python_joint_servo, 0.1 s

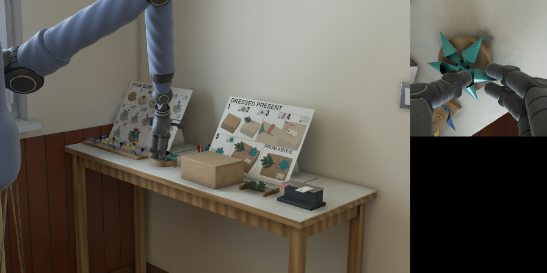R joints 41 135 -85 133 -25 2 -62, 251 -729 55, 35 -2 -94, -84 43 -32, 18, tips 0 -21 177, 15 19 178, -15 20 178. Torso joints 610. Base. Camera -2056 -442 645, 96 -19 -22, -19 -98 1
arm.servo_j([0.723, 2.352, -1.489, 2.315, -0.429, 0.027, -1.091])
arm.gripper.move(0.018)
arm.move_thumb(0.000, -0.021, 0.177)
arm.move_index(0.015, 0.019, 0.178)
arm.move_middle(-0.015, 0.020, 0.178)
torso.move(0.610)
base.move(0.000, 0.000, 0.000)

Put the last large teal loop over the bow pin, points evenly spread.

arm.servo_j([0.720, 2.366, -1.477, 2.319, -0.435, 0.040, -1.086])
arm.gripper.move(0.024)
arm.move_thumb(0.000, -0.023, 0.176)
arm.move_index(0.015, 0.022, 0.178)
arm.move_middle(-0.015, 0.022, 0.178)
